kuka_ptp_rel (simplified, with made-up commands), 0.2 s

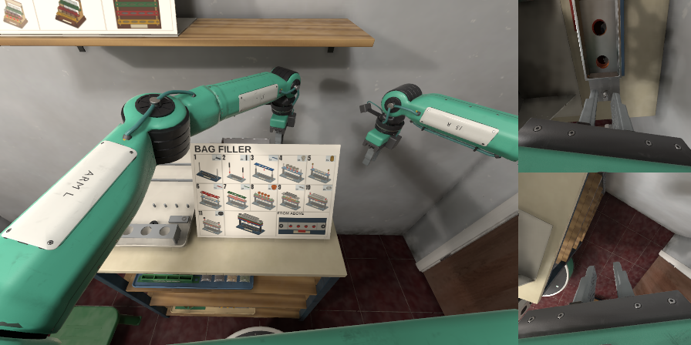R joints 89 61 -93 92 -91 86 -1, 616 -419 158, 1 0 -100, 53 -85 0, 27. L joints 94 -13 -103 38 -76 84 118, 715 -128 173, 0 0 -100, 93 -36 0, 21. Torso joints 654. Base. Camera 137 -10 626, 69 -6 -72, -8 -100 0

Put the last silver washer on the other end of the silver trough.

R: PTP_REL {A1 0.02, A2 -0.07, A3 -0.01, A4 -0.01, A5 -0.01, A6 0.04, A7 0.06}
L: PTP_REL {A1 2.56, A2 6.43, A3 0.51, A4 11.63, A5 0.13, A6 -0.30, A7 3.35}
L: GRIP(23.9)
